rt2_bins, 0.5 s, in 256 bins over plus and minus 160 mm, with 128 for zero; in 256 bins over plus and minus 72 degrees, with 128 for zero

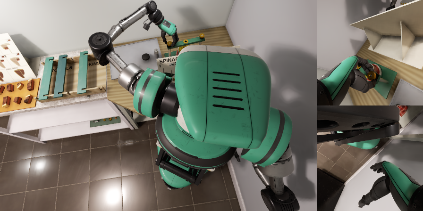R 36 -254 785, -67 -59 -46, 40 23 -89, 96, tips 15 -12 123, 21 106 124, 4 106 125, -13 107 122, -28 104 102. L 446 325 1033, 0 -1 -100, -11 99 -1, 24, tips 15 -28 124, 23 -66 125, 6 -66 124, -10 -40 63, -21 -39 57. Base. Camera -212 14 1778, 33 24 -91, 43 -90 -8

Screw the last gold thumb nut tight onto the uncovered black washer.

0 128 128 128 128 128 128 0 128 128 128 128 128 128 128 128 128 128 128 128 128 128 128 128 129 126 129 127 93 244 132 103 115 126 142 123 127 142 122 128 128 125 128 127 126 128 128 128
